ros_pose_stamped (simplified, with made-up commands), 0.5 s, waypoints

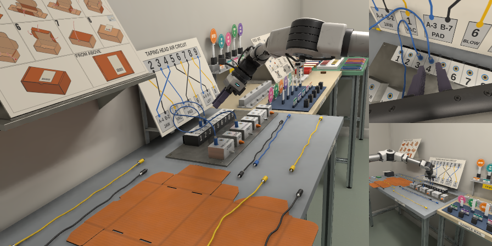R 957 -183 119, 60 34 -73, 50 -87 1, 22. Base. Camera 405 953 458, 50 -81 -30, -86 -50 -9
pose: {position: {x: 0.9573, y: -0.1828, z: 0.1193}, orientation: {x: -0.897, y: -0.242, z: -0.359, w: 0.091}}
gripper: {position: 0.0221}
base: {forward: 0.0000, left: 0.0000, turn_left: 0.000}

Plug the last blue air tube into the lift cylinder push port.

pose: {position: {x: 0.8817, y: -0.2359, z: 0.2096}, orientation: {x: -0.930, y: -0.144, z: -0.335, w: 0.047}}
base: {forward: 0.0000, left: 0.0002, turn_left: 0.000}
